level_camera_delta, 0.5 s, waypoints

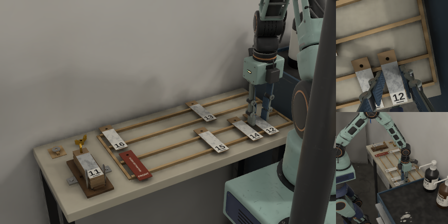R 256 707 1155, 0 100 0, 88 0 48, 36. Base. Camera 738, 0 51 86, 100 1 0

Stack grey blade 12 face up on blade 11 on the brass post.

R495481497500500500491 B500500500
